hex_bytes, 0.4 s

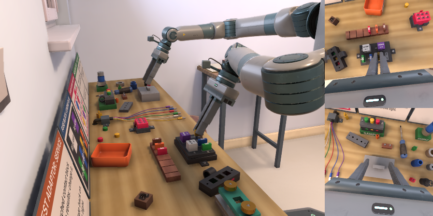R -90 340 1350, -49 86 -13, -25 1 97, 72. L 108 368 790, -47 87 -12, -26 0 97, 8. Camera 435, -1 34 94, 100 3 0

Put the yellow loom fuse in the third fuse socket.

7FE80480080080080070079C7F88B881681D80AFFF
